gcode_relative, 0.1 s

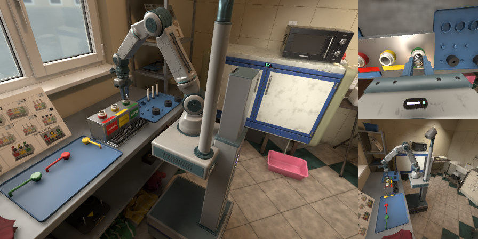R 518 21 981, 0 0 -100, 6 -100 0, 23. Base. Camera -289 777 1483, 41 -74 -52, -86 -51 5

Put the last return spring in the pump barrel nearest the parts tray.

G91 G1 X0.3 Y-0.3 Z-1.5 A0.0 B0.0 C0.0 S0.0
